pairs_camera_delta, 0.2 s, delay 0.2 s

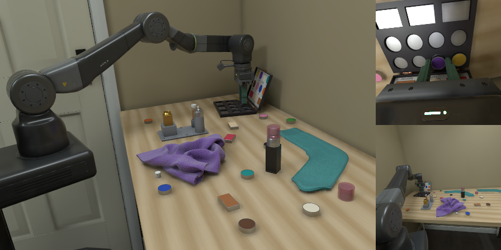R 228 -105 1305, 8 94 34, -6 -34 94, 31. Base. Camera 391, -8 -94 -34

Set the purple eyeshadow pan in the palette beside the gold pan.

position x=+0 y=+5 z=+2 grip=-4 | base forward=+0 left=+0 turn_left=+0.0
